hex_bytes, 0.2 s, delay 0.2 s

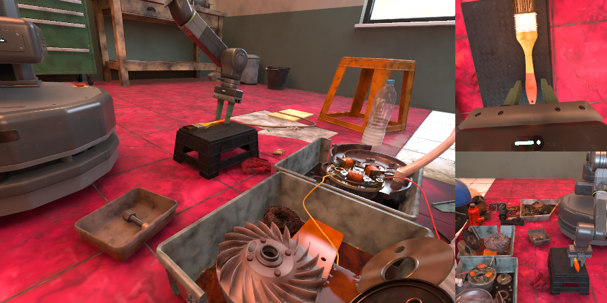R -7 235 880, -16 98 -15, -71 0 71, 40. Camera 378, 2 39 92, 100 -5 0

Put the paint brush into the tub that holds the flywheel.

800800800800800800FFF
